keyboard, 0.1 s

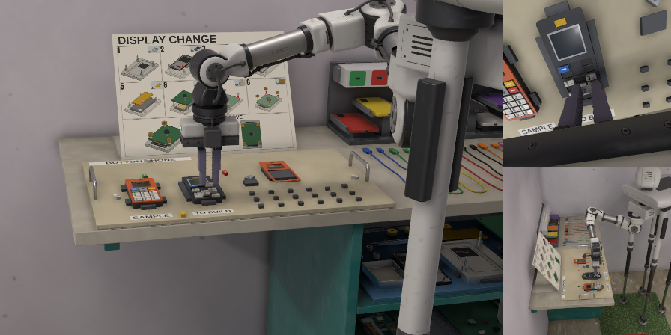R -67 581 1580, 1 100 0, 98 -1 21, 14. Base. Camera 633, 1 33 94, 100 -3 0

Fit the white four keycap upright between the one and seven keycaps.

> a7 f2 s2 q1 x5
